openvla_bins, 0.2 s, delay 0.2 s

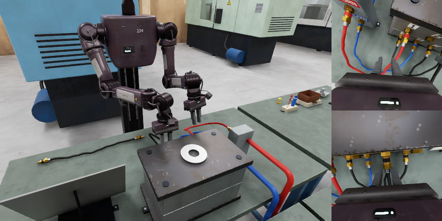R 3 158 851, 6 94 34, -92 18 -36, 24. L 159 55 946, 15 93 32, -79 31 -53, 24. Base. Camera 1586, 1 -86 -51

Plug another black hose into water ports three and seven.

110 108 125 123 131 129 56 126 127 129 128 125 126 56 128 128 128
